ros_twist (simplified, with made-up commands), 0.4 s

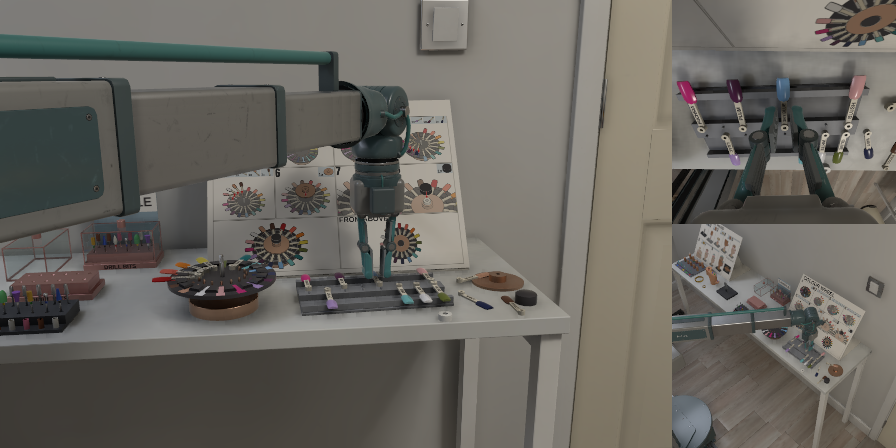R 691 -461 36, 0 0 -100, 5 -100 0, 13. Base. Camera -156 -327 323, 96 -9 -25, -9 -100 -1

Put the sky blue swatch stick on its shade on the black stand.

twist: {linear: {x: -0.001, y: 0.000, z: -0.013}, angular: {x: 0.00, y: 0.00, z: 0.00}}
gripper: {position: 0.013}
cmd_vel: {linear: {x: 0.000, y: 0.000}, angular: {z: 0.000}}
